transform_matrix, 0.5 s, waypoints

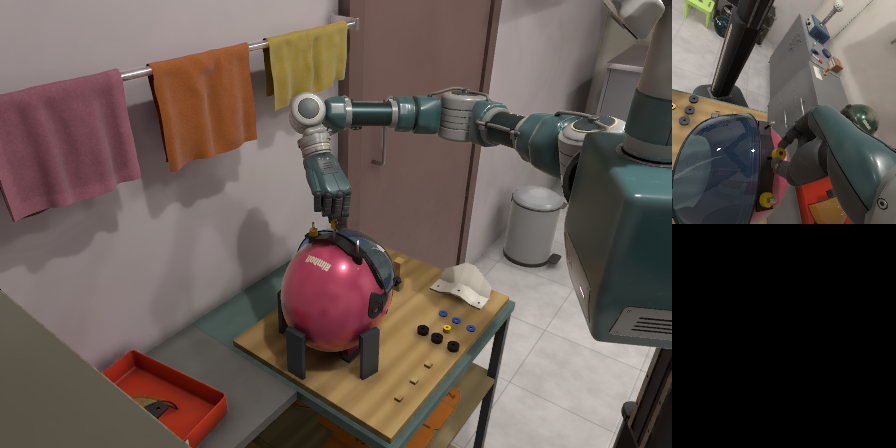R 484 -298 1098, 1 1 -100, -58 82 0, 5, tips 15 33 124, 16 60 125, 6 45 63, -10 42 56, -22 42 51. Base. Camera 330 646 1639, 14 -86 -50, -99 -16 0
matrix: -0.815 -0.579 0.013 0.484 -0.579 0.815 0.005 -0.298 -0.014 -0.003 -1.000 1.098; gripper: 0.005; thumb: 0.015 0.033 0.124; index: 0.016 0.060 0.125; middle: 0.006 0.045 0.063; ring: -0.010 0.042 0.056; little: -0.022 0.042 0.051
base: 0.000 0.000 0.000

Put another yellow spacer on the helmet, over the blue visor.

matrix: -0.815 -0.579 0.013 0.484 -0.579 0.815 0.005 -0.298 -0.014 -0.004 -1.000 1.076; gripper: 0.000; thumb: 0.016 0.039 0.122; index: 0.017 0.053 0.123; middle: 0.006 0.044 0.063
